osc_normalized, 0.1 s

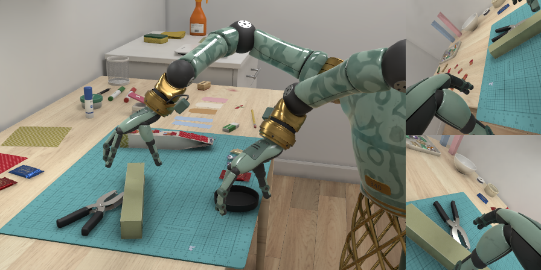R 488 -313 97, 6 13 -99, 89 -45 0, 81, tips 13 -10 103, 18 89 104, 3 90 105. L 381 -78 92, 0 0 -100, -100 0 0, 81, tips 13 10 103, 18 -89 104, 3 -89 105. Camera 862 565 517, -49 -80 -36, -86 52 2

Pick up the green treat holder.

[-0.004, 0.004, -0.041, 0.000, 0.000, 0.000, -1.00, 0.000, 0.000, 0.000, 0.000, 0.000, 0.000, 0.000, 0.000, 0.000, -0.003, 0.002, -0.040, 0.000, 0.000, 0.000, -1.00, 0.000, 0.000, 0.000, 0.000, 0.000, 0.000, 0.000, 0.000, 0.000]
